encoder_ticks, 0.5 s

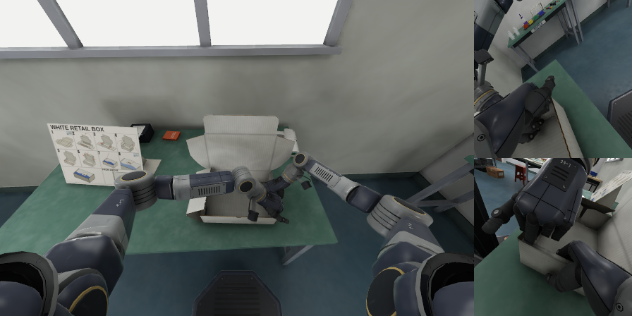R joints 42 59 -93 60 106 -80 -73, 426 -158 788, -34 -2 -94, -4 100 -1, 8, tips 16 35 124, 21 59 125, 4 58 122, -12 60 120, -29 59 109. L joints 10 61 -95 83 77 -49 -19, 354 -126 832, -9 2 -100, 0 100 2, 0, tips 54 -100 77, 23 -46 56, 5 -50 64, -12 -42 47, -29 -43 49. Torso joints 593. Base. Head 0 48. Camera 106 2 1453, 67 0 -74, 0 -100 0
2524,2718,987,2727,3249,1143,1218,8,16,35,124,21,59,125,4,58,122,-12,60,120,-29,59,109,2163,2739,970,2994,2927,1485,1834,0,54,-100,77,23,-46,56,5,-50,64,-12,-42,47,-29,-43,49,593,0,0,2048,2048,2595

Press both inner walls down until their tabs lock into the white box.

2517,2704,984,2680,3250,1135,1217,17,15,29,124,21,63,125,4,62,123,-12,63,121,-28,67,109,2158,2733,957,2967,2939,1474,1814,0,55,-100,78,24,-48,56,5,-49,59,-12,-43,47,-29,-44,50,591,0,0,2048,2048,2595
